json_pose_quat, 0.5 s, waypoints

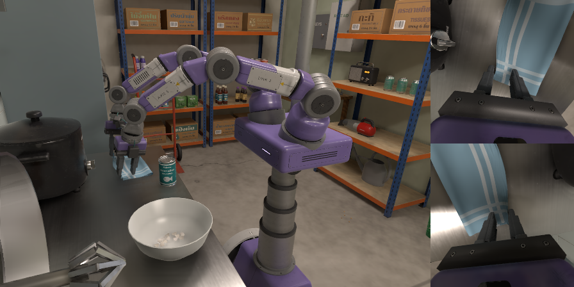R 639 -213 26, 16 21 -96, 98 3 18, 28. L 621 -44 26, 20 -18 -96, -97 -17 -17, 36. Camera 679 911 480, -35 -86 -36, -93 37 2
{"right": {"position": [0.639, -0.213, 0.026], "rotation": [0.011, -0.682, -0.719, -0.133], "gripper": 0.028}, "left": {"position": [0.621, -0.044, 0.026], "rotation": [0.001, 0.752, -0.645, 0.135], "gripper": 0.036}}

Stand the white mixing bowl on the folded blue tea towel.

{"right": {"position": [0.640, -0.212, 0.031], "rotation": [0.011, -0.682, -0.719, -0.132], "gripper": 0.046}, "left": {"position": [0.622, -0.043, 0.032], "gripper": 0.046}}
